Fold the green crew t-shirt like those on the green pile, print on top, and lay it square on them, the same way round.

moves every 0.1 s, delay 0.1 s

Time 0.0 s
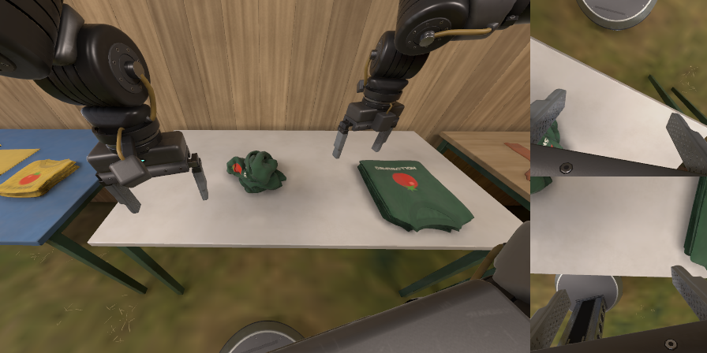C543 R561569348500600500597500524110e608492307 L456565304500600500403500476110e399485277 E486544

hold
B505500500
B516500500
B532500500
B546500500
B556500500
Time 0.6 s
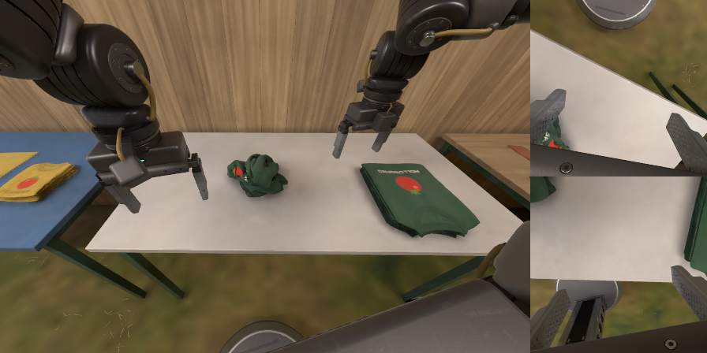C543 R561569348500600501597500524110e608492308 L456564304500600501403500476110e399485278 E486544

B558500500
B555500500
B546500500
B533500500
B516500499
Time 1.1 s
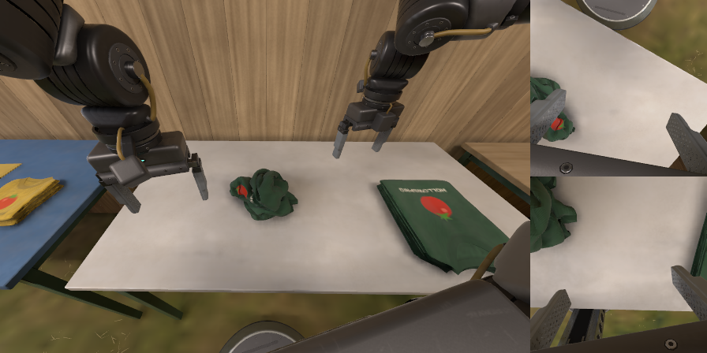C543 R561569347500600500597500524110e608492306 L456565303500600499403500476110e399485276 E486544

B505500492
B504500476
R502498496 B508500457
B511499442
R502503504 L502502505 B512499435
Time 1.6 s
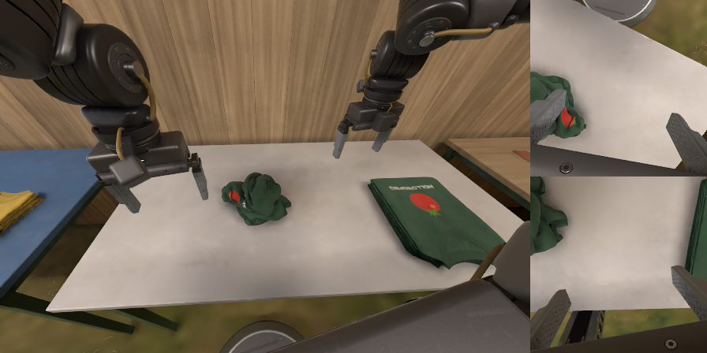C543 R561569348500600500597500524110e608492307 L456565304500600500403500476110e399485277 E486544

B513499437
B511499447
B507500462
R498499499 B503500482
L497500499
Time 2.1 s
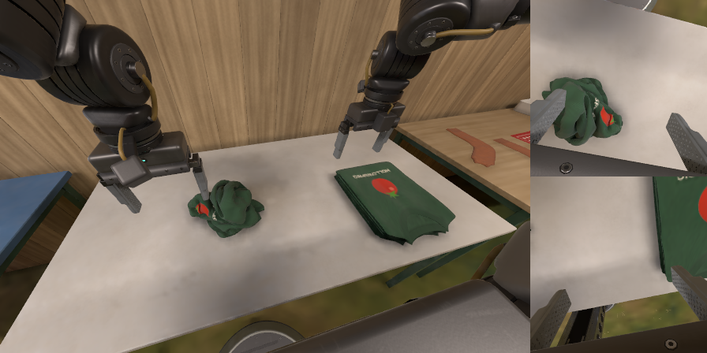C543 R561569347500600500597500524110e608492306 L456565304500600500403500476110e399485277 E486544

R497499501
hold
R500500500
hold
hold
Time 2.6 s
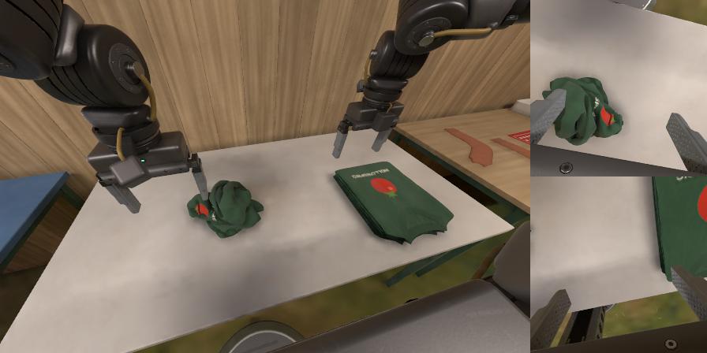C543 R561569348500600500597500524110e608492307 L456565304500600500403500476110e399485277 E486544

hold
hold
E506503
E525511
E548522
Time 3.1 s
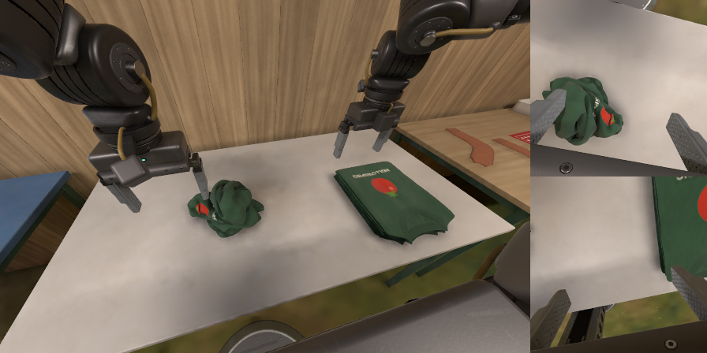C544 R567569345500600500598500519110e611491302 L459564306500600500402500481110e401485282 E488545

E560527
E550523
hold
hold
hold
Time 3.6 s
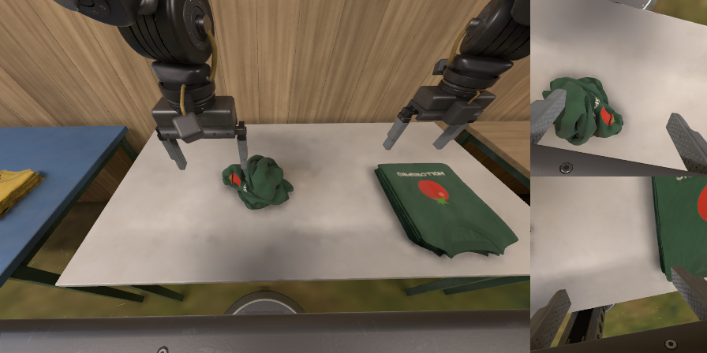C550 R588567331500600500600500499110e623490280 L475563313500600500400500500110e413483301 E500550

hold
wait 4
R502500500
R504501500501500501500
R506502500502501503500
R508503499502501504500e512505489
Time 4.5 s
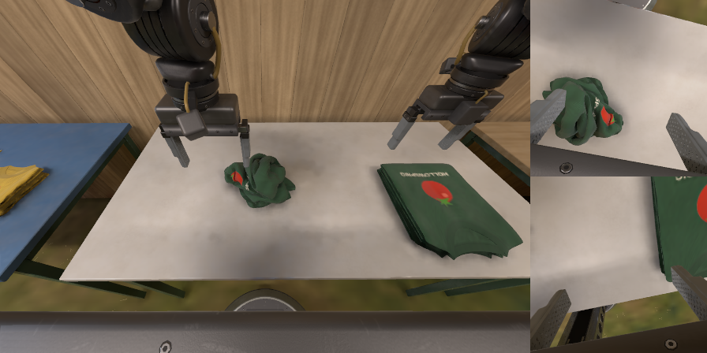C550 R589567330499600501600501499110e625491278 L475563313500600500400500501110e414483301 E500550

R511504499503501505500e514506487
R513505499503501505500e517508485
R514507499504502506500e521513483
R514509498504502508500e523516480
R515511498505502509500e525519477
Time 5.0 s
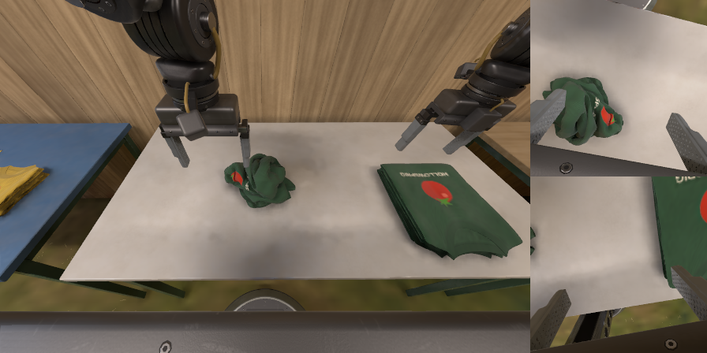C550 R596571330488599507599512496110e634496270 L475563313500600500400500501110e413483301 E500550

R514512498506502510500e526522476
R513514497507502511500e527526474
R511517497507501512500e527531473
R510518497508499513500e527536472
R512519497511494512500e525539470
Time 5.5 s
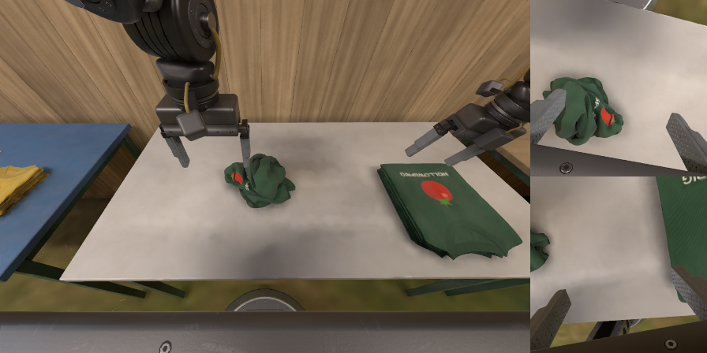C550 R601577329472594517596529497110e647510257 L475563313500600500400500501110e413483301 E500550

R514518497514488509500e523540469
R513519497516484507500e519542472
R507521499518481506500e516545477
R499524502520479506500e514548481
R491525505521478506500e511551488
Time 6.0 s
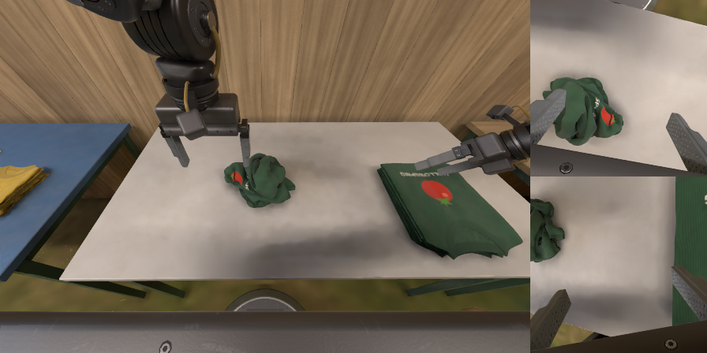C550 R606587328452582531587540529110e657532244 L475562314500600500400500501110e413483302 E500550

R483526507523476504500e507553496
R477525509525475502500e504552504
R471522511526473501500e500548509
R466519513528472500500e497545515
R459516515530471499500e494541523
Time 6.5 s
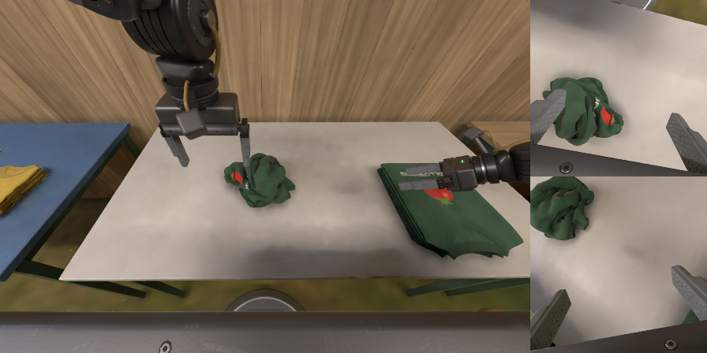C550 R594600333431562536557517580110e658557246 L475562314500600500400500501110e413483301 E500550

R453516515531471498500e491539528
R448511515532470497500e488534534
R442508514534469497500e485529539
R439505513536469496500e482523544
R441503511537469495500e481515544
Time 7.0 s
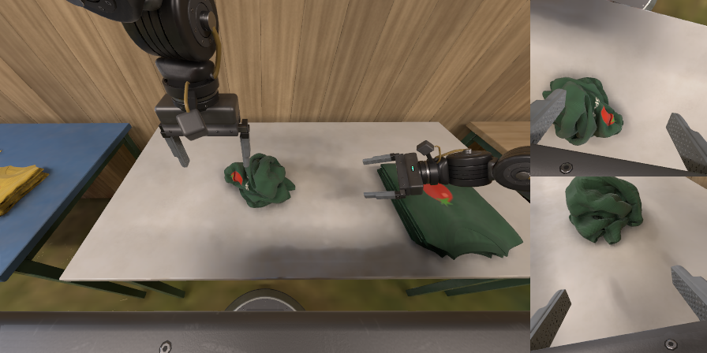C550 R570606340417549528514470594110e652574264 L475563313500600500400500501110e413483301 E500550

R449502508536470494500e482506542
R458502505536471492500e483500538
R465502504536472491500e484493536
R468502503535472491500e484488534
R471502503535471491500e484483533
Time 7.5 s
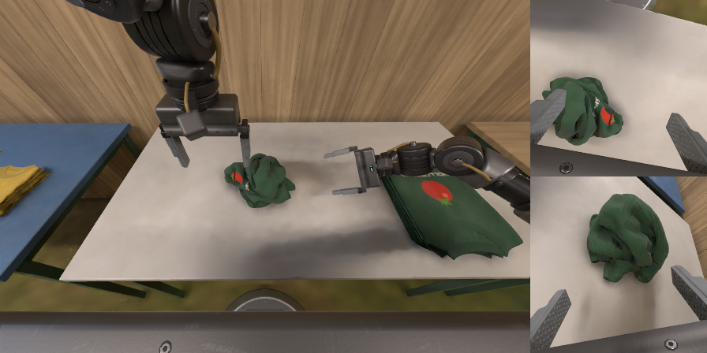C550 R548607343413548513465423553110e643573284 L475563313500600500400500501110e413483301 E500550

R474502503535471491500e483482532
R477502503534472491500e483480530
R481503502532473491500e483477529
R485503503531472491500e483473526
R489502504529473491500e483473524
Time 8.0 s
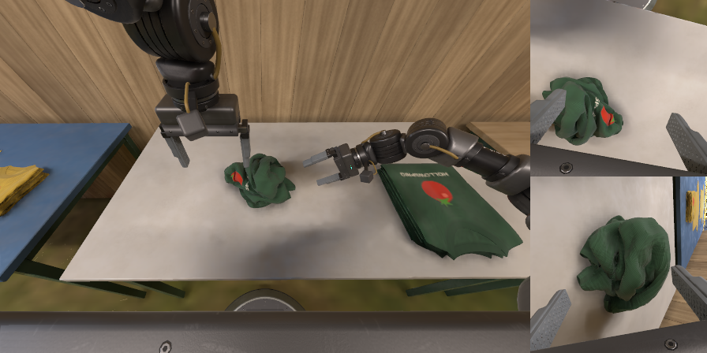C550 R536608345418558501443420481110e635562298 L475563313500600500400500501110e413483301 E500550

R492502504528474491500e484472521
R495502505527475491500e485472518
R498501506525475491500e484471516
R501501506523477491500e487472513
R504501507521478491500e488473511
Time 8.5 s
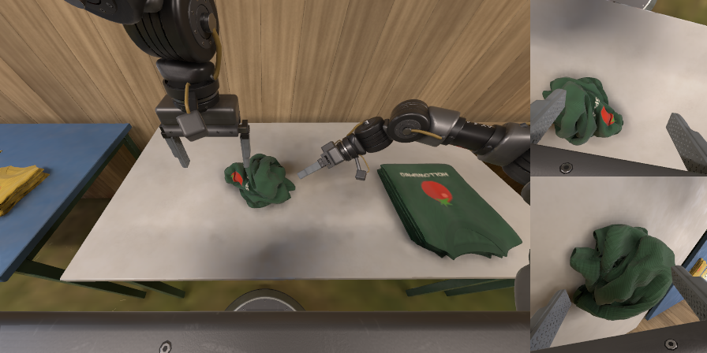C550 R533610348429571496455451426110e627548307 L475563313500600500400500501110e413483301 E500550

R505500507519480492500e488474508
R506499507517481492500e488475507
R507499507515482492500e488477506
R508497507513484493500e490477504
R508498507512486494500e491481503
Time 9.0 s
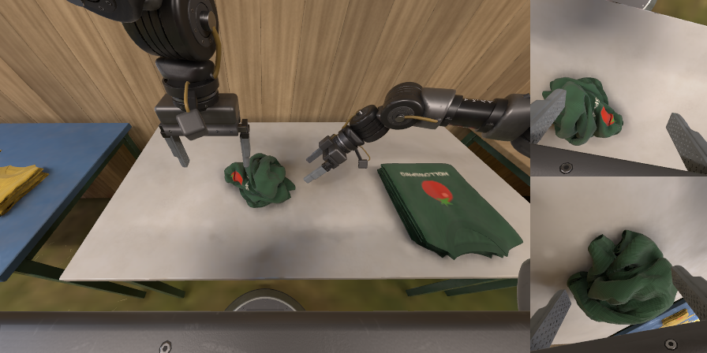C550 R536609351441581497479482404110e621536311 L475563313500600500400500501110e413483301 E500550

R507498506510488494500e493484502
R507498505508490495500e493487502
R506499504506493496500e494488501
R504498503505495497500e495492501
R503499502503496498500e496495501
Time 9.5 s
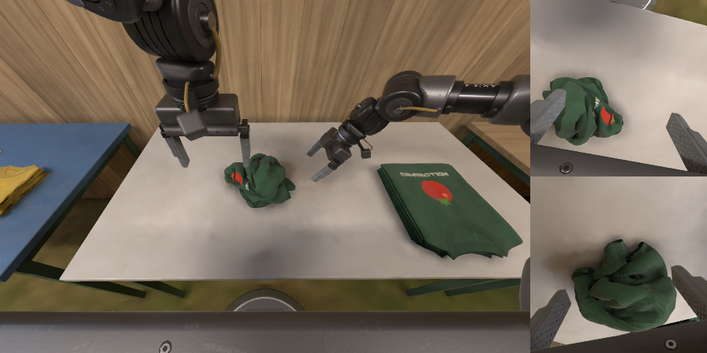C550 R539609354449586500496498400110e619530311 L475563313500600500400500501110e413483301 E500550

hold
hold
hold
R495506500500500500491
R490514500500500500474
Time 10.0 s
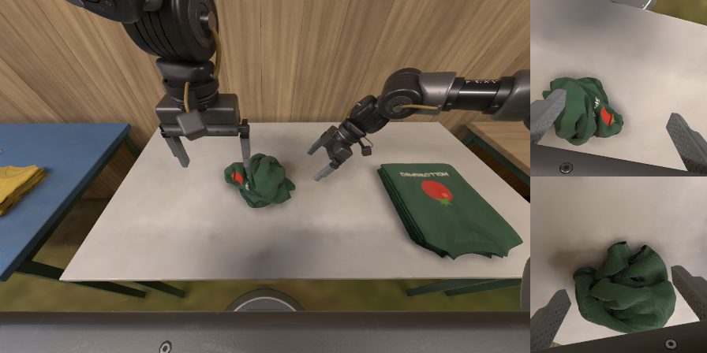C550 R539609355450586500499500400110e618529312 L475563314500600500400500501110e413483301 E500550

R485524500
R482529501500500500469
R481534500
R482535500501500500495
R484536500
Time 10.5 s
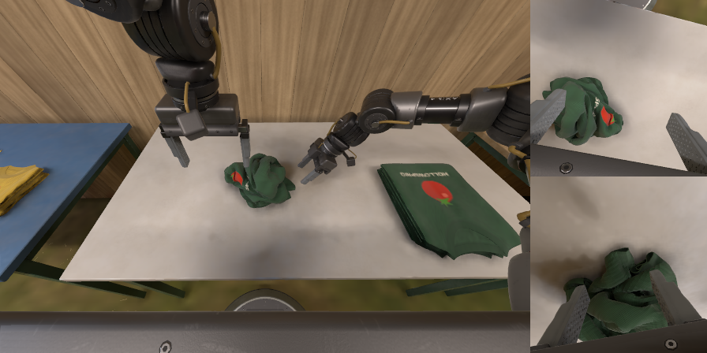C550 R531623355450586500499500400066e611539318 L475563313500600500400500501110e413483301 E500550

R486535500
R490530500
R493522499
R496512500
R498504500500500500500
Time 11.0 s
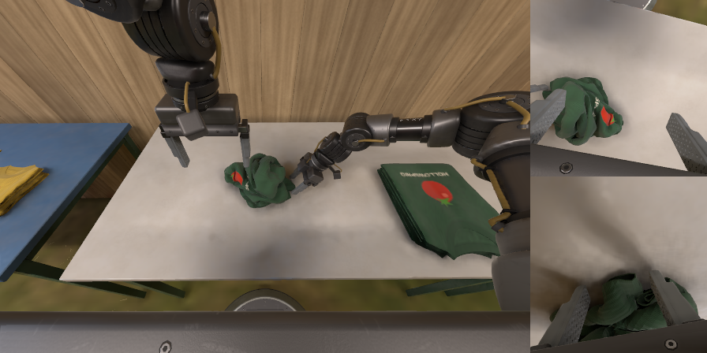C550 R526637355450586501499500400066e607548321 L475563313500600500400500501110e413483301 E500550

hold
hold
R500500500500500500460
R500500500500500500460
R500500500500500500460
hold
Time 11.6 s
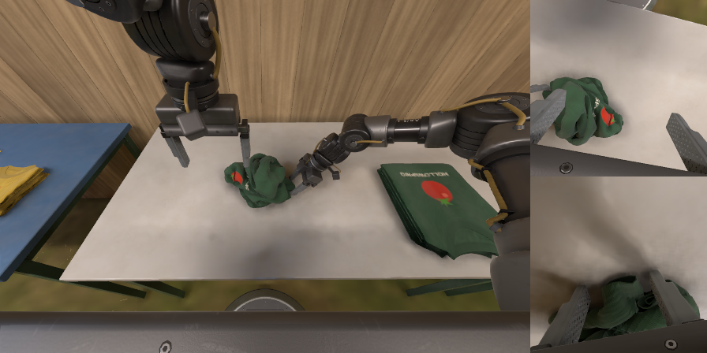C550 R526637355450587500499500400051e606548321 L475563313500600500400500501110e413483301 E500550

R500500500500500500460
R500500499500500500490
R500500499500500500490
R500500499500500500494
R500500501500500500493
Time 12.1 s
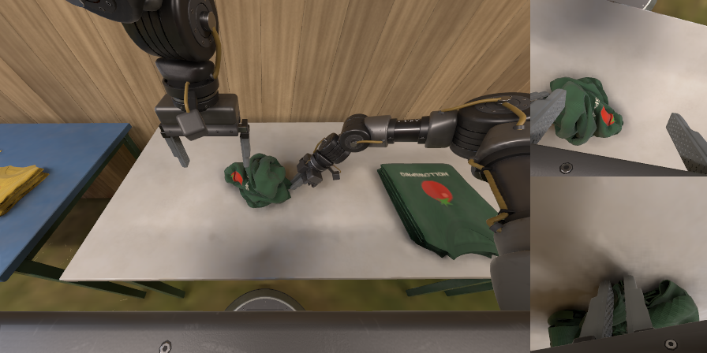C550 R526637355450587500499500400007e606548321 L475563314500600500400500501110e413483302 E500550

hold
hold
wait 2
R500500500500500500490
hold
hold
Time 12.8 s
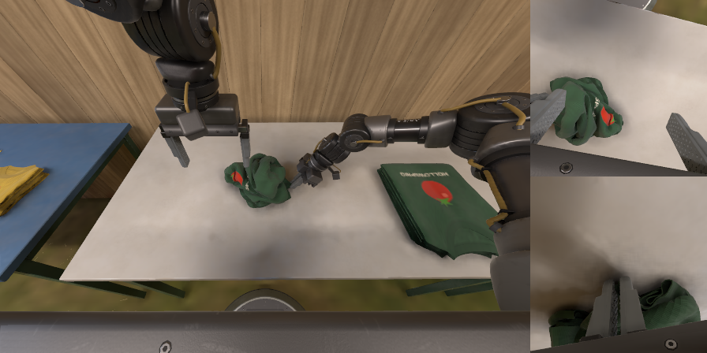C550 R526637355450587500499500400005e606548321 L475563313500600500400500501110e413483301 E500550

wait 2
R499490500500501501500 L493500501500496500500
R499480500 L486501501500491500500
R498466501501501503500 L477502502500486500500e479501494
R497457501500501503500 L471503503500483500500e477497487
R497451501500502504500 L469504504500480500500e475498486
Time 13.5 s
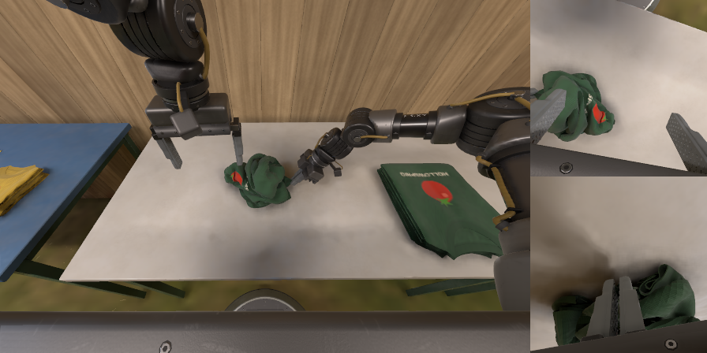C550 R526628355448585501498500400005e609542319 L469563314500600500401500487110e406483299 E500550

R497450501500502504500 L471504504500479500500
R496449502500502505500e510475490 L473505504500480500500
R496447504500503506500e510475489 L474506505500480500500
R493445504501504508500e511478488 L475508505499480499500
R493444504502506509500 L477509505499481499500
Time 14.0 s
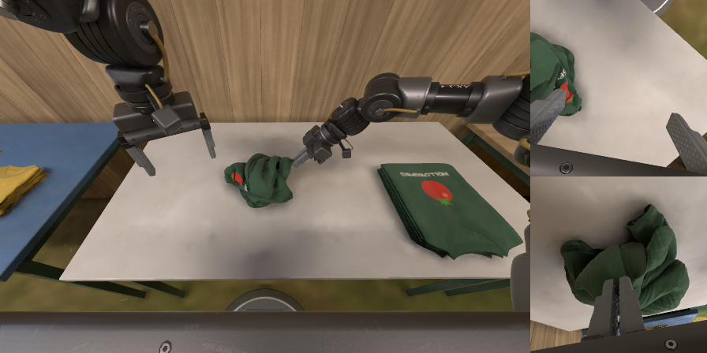C550 R524602356441580504493500400005e614529314 L455566317501600499411500453110e394486296 E500550

R491444505502507510500 L478510505499482499500
R491443506502507510500 L479511506499482499500
R490445506501506509500 L480512507499482499500
R489444506501506509500 L480513507499482499500e484508495
R489444507502506509500 L481514506499482499500e487503492
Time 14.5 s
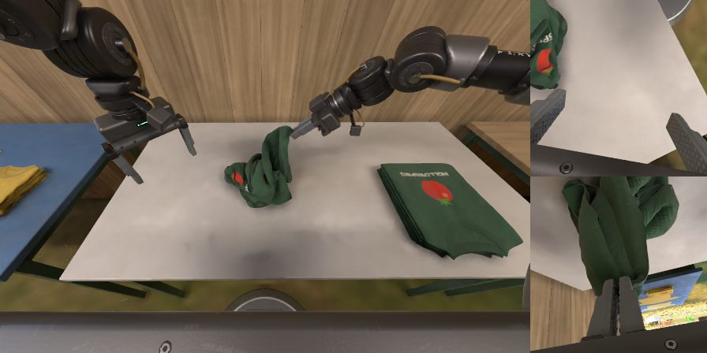C550 R519574359430570514482501402005e618522309 L444571320503600498431501428110e385492295 E500550

R489444506502506509500 L483513505499483499500e487504493
R490444506502506509500 L485513505499483498500
R490444506502507509500 L485514507499482498500
R489445507502507509500e497483494 L486514507499482499500
R489444507502506509500e496482494 L488514507499483499500
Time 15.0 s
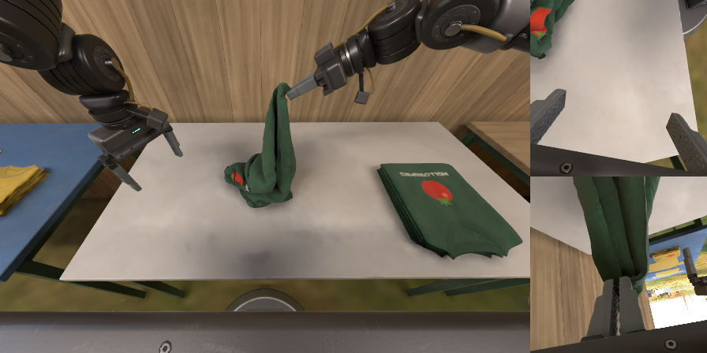C550 R514545362422558524471501404005e618514306 L436579323507600497456501410110e378497293 E500550

R491444506502506509500 L490514506500483496500
R493445506503506509500 L492513506500483493500
R493445506504507508500 L493513506500483491500
R492445506504507507500 L494513507501484489500
R492445506504507507500 L494513507502484488500
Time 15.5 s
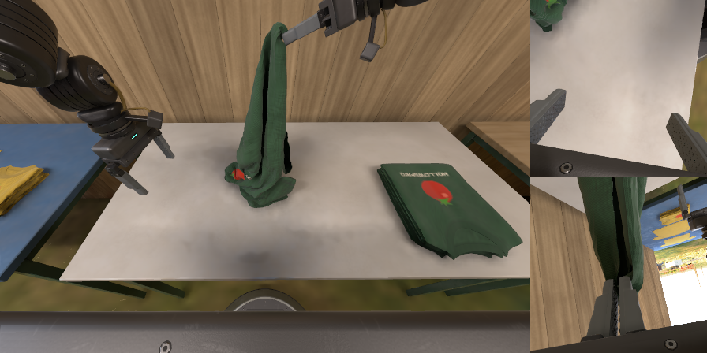C550 R510518366418545535461501408005e614506304 L432586326517598499485502401110e368508291 E500550

R493446505504506508500 L495513507502484487500
R493446505504506508500e490481493 L496513507501484487500
R495447506504506508500 L496513508501484487500
R495447506504506508500 L497512508501484487500
R495447505504507508500 L497513508502484488500
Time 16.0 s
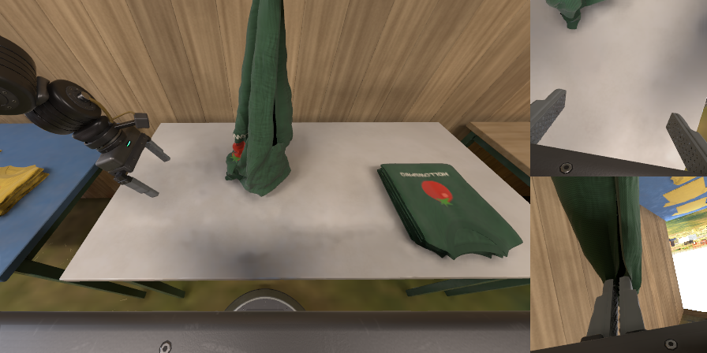C550 R507491369417532546452501413005e608497301 L429592330538592509514504401110e355522283 E500550

R494447505504507507500 L498513508502484488500
R495449505504507507500 L499512507501485488500
R496457504504505506500 L499510506501487489500
R497469502503504505500 L500507505501491492500
R500483502 L501504503501495496500
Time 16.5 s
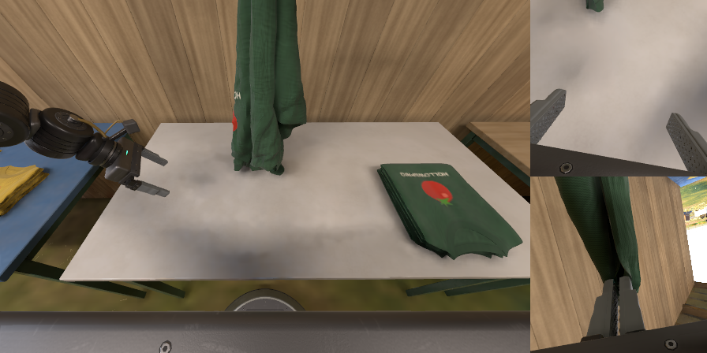C550 R504467371419520556443500418005e601489299 L429598334551583522539501408110e349533275 E500550

hold
hold
hold
hold
R499499499
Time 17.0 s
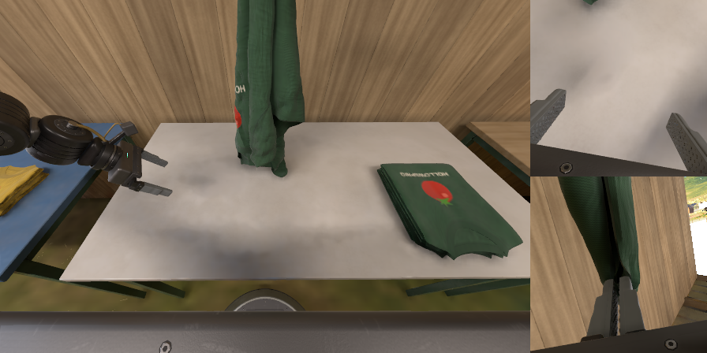C550 R504464371420518557442500419005e600488298 L429599335552582524541500409110e348534275 E500550

hold
hold
hold
hold
hold
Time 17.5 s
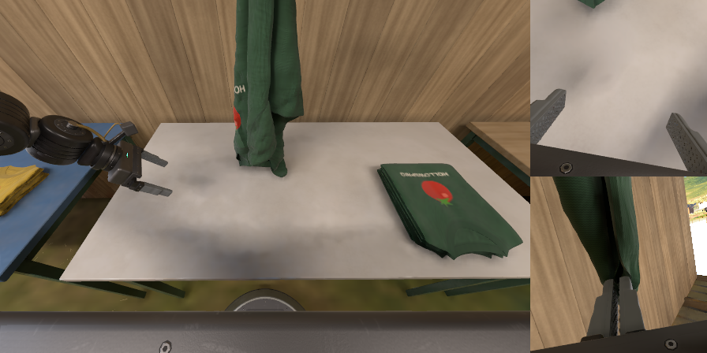C550 R504464371420518557442500419005e600488298 L429599335552582524541500409110e348534275 E500550

hold
hold
hold
hold
hold
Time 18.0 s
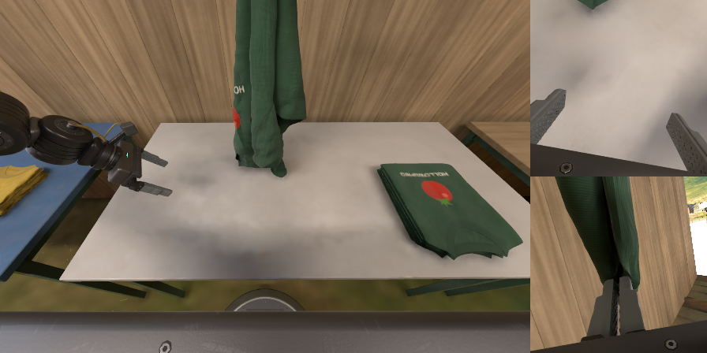C550 R504464371420518557442500419005e600488298 L429599335552582524541500409110e348534275 E500550

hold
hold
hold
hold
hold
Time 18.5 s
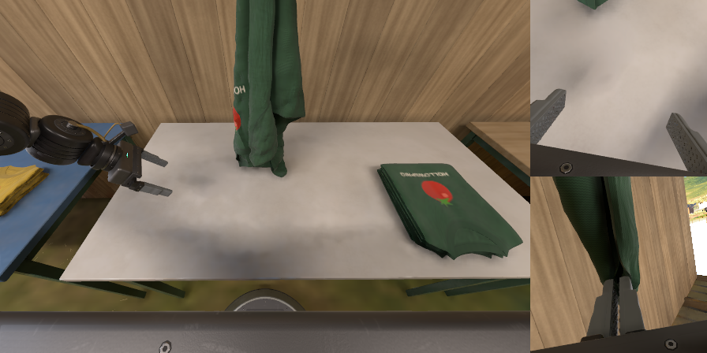C550 R504464371420518557442500419005e600488298 L429599335552582524541500409110e348534275 E500550

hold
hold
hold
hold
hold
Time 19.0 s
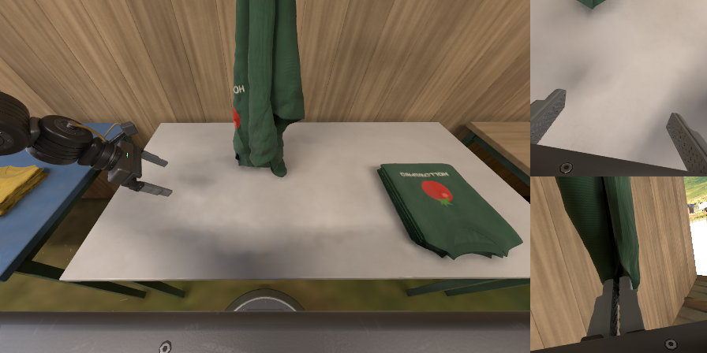C550 R504464371420518557442500419005e600488298 L429599335552582524541500409110e348534275 E500550

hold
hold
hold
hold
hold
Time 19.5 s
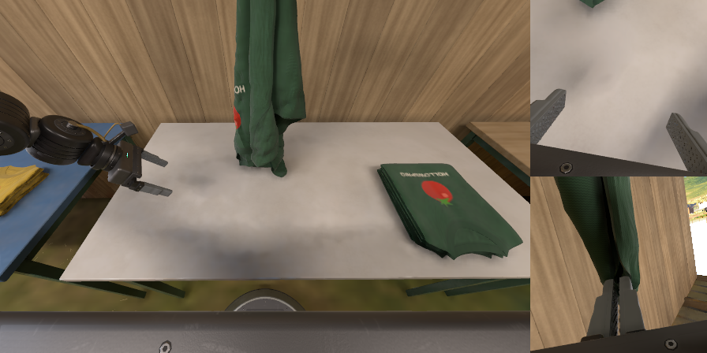C550 R504464371420518557442500419005e600488298 L429599335552582524541500409110e348534275 E500550

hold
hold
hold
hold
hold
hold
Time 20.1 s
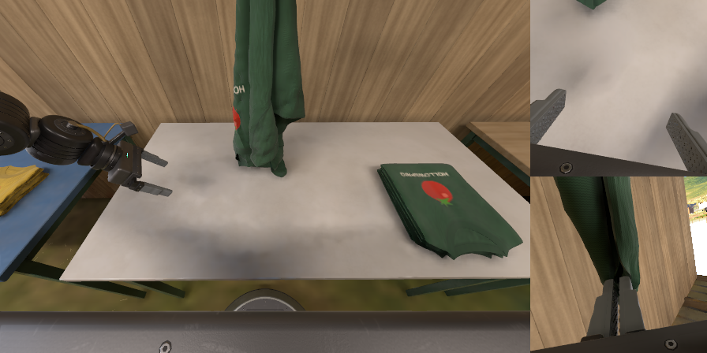C550 R504464371420518557442500419005e600488298 L429599335552582524541500409110e348534275 E500550

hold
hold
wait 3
R500496500e501496499 L500496500e500496499
R500490500e501491499 L500491500e500491499
R500484499501500501500e501484499 L500484500e500484500
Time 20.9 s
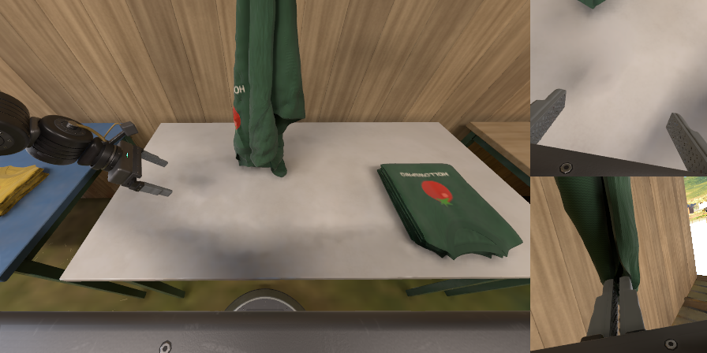C550 R504464372420518557442500419005e600487298 L429599335552582524541500409110e348533275 E500550

R501479499e501481499 L500479499e500480500
R501475499e499477499 L500475499e500478499
R501473500e497476500 L500473499e500477499
R500476500e498477500 L500476500e500478500
R500478500e499478500 L500478500e500479500
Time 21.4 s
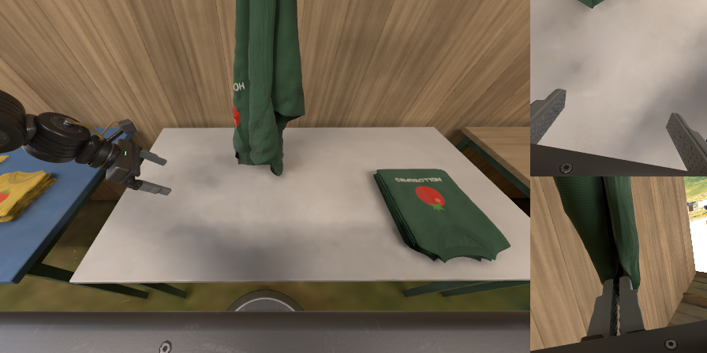C550 R504462371420517557442500419005e599486298 L428597335552582524541500409110e348532274 E500550

R500480500e500479500 L500480500e500480500
R500480500e500480501 L500481500e500480500
R500479499e500480501 L500480499e500479500
R500478499e500479500 L500479500e500479500
R500479499e500479500 L500479500e500479500
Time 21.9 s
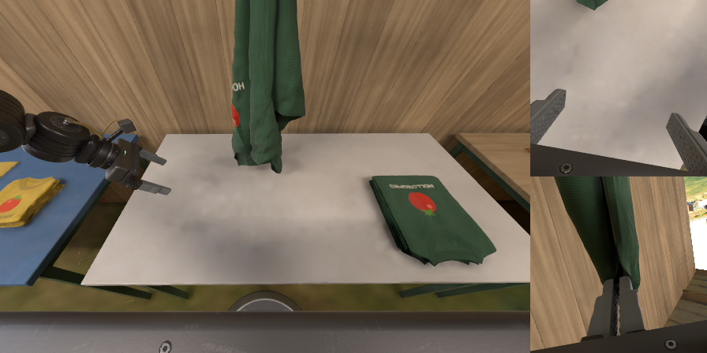C550 R504462371420517557442500419005e599486298 L428597335552582524541500409110e348532274 E500550

R501480499e501480500 L500480500e500480500
R501479500e500479500 L501479499e500479500
R501479500e500479500 L501479499e500480500
R500478500e499478500 L500479500e500479500
R500480499e500479501 L500480500e500480500
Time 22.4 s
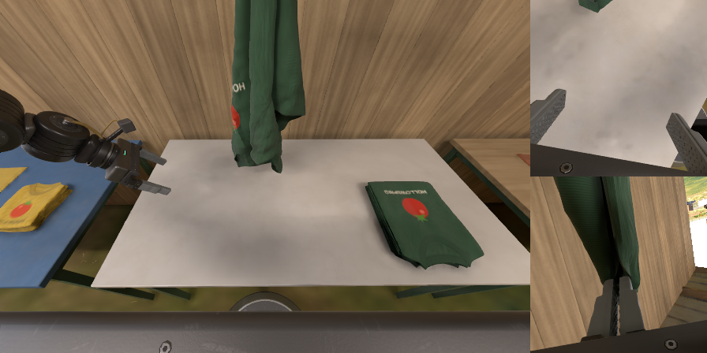C550 R504462371420517557442500419005e599486297 L429597335552582524541500409110e348532274 E500550

R500479499e500479501 L500479500e500479500
R500479500e500479501 L500479499e500479500
R501479500e500478501 L500479500e500479500
R500479500e500478500 L500479500e500479500
R500479500e500478500 L500479500e500478500
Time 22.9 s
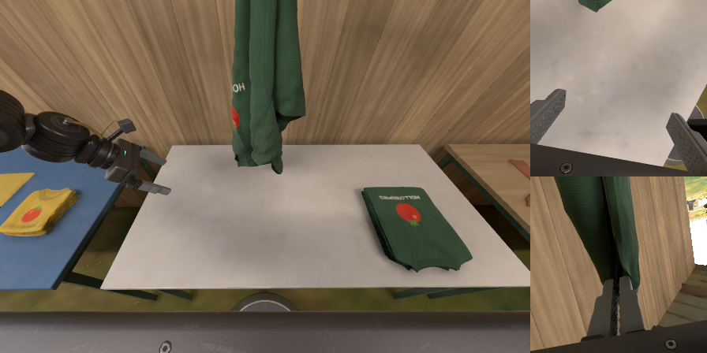C550 R504463371420517557442500419005e599486298 L429597335552582524541500409110e348532275 E500550

R500482499e501481501 L500483499e500480500
R500487499e503485502 L500488499e500484501
R501493500e502492502
hold
hold
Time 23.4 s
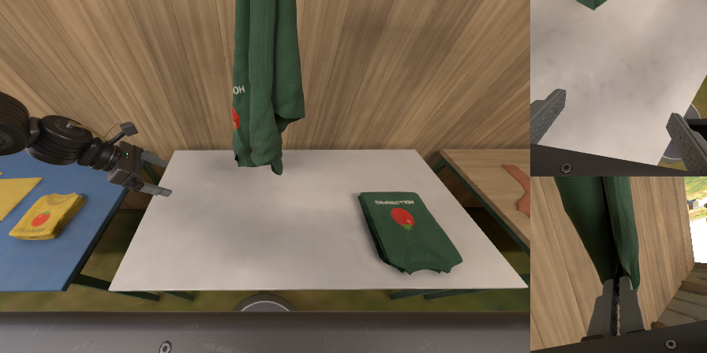C550 R504464372420517557442500419005e600488298 L428599334552582524541500409110e348534275 E500550

L500498501
hold
hold
hold
E500488
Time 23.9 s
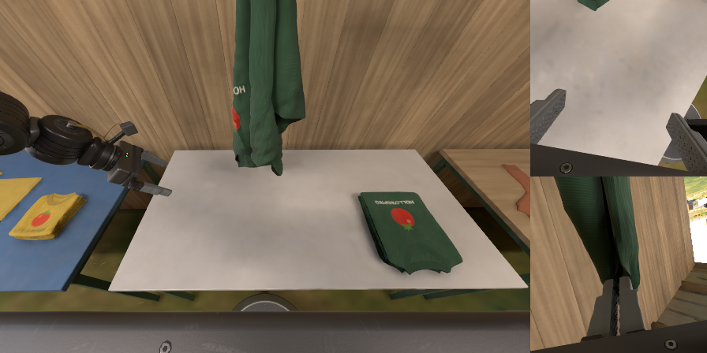C550 R504464372420517557442500419005e600488298 L428599335552582524541500409110e348533275 E500550

E500463
E500434
E500417
R500499499 E500423
E500448
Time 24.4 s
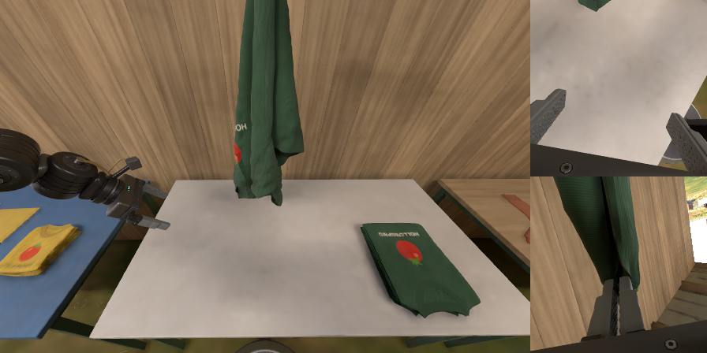C535 R504469368420517557442500418005e600493295 L428604332552582524541500409110e348538272 E500536

hold
hold
hold
hold
hold
hold
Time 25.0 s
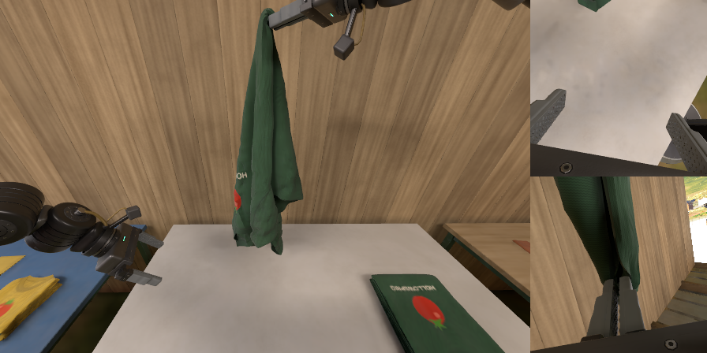C528 R504472367420517557442500418005e600496294 L428607330552582524541500409110e348541270 E500528

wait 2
R503500502500503500500 L505498500501499498500
R506500504500507500500 L511496501502498497500
R509501506500511500500 L518493502503498495500
R512501508500514500500 L523491502504498493500
R514502510500516500500 L526491503505498492500
R514501509500516500500 L526490504506498492500
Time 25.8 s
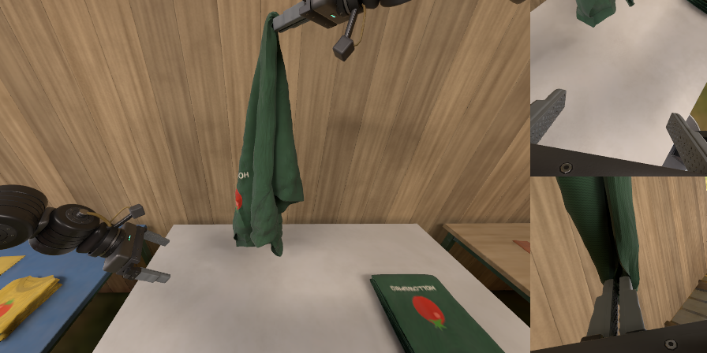C528 R508472370430517569430500429005e600493291 L436604331558576529544501410110e348542272 E500528

R514502510500516500500 L525491504505497492500
R514502510501516500500 L525490503505497492500
R514502509501516500500 L525490503505497492500
R514501509500516500500 L525490504506498492500e504501509
R514501508500516500500 L525491504505498492500e504500510
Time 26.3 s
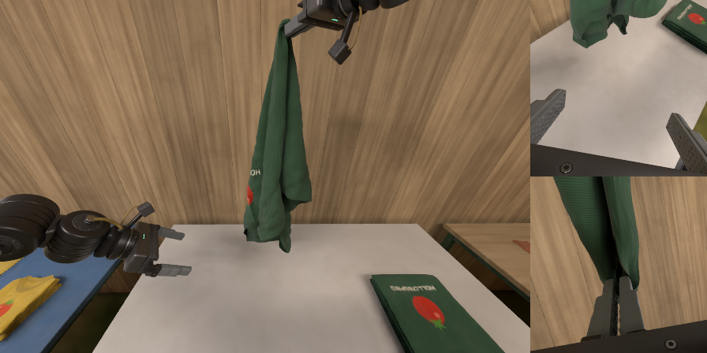C528 R515474375451517585413500450005e597489288 L449599333565565538549503413110e350544276 E500528

R514502509500516500500 L525490503505498492500
R515502509500516500500 L525490503505497492500
R515502509500516500500 L525490503506497492500
R515502508500516500500 L525491503505497492500
R515502507500516500500 L525490503505497492500
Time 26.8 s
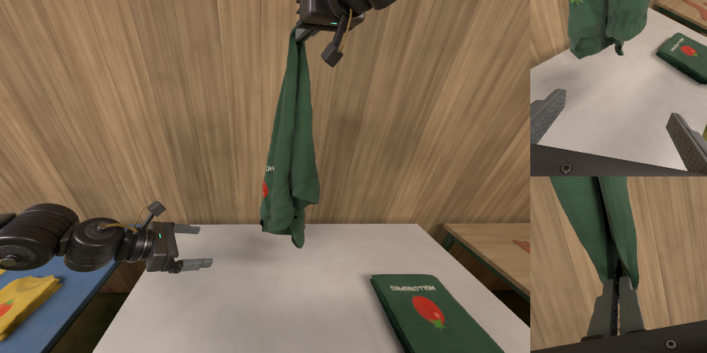C528 R522475380475517595403500475005e589484286 L461595335571552547553504415110e354546283 E500528

R514502507500516500500 L524490503505498492500
R515502508500516500500 L524490503506498492500
R514502508500516500500 L524490504506497492500
R514502507501516500500 L525490504505497492500e513508520
R515502507501516500500 L525490503505498492500
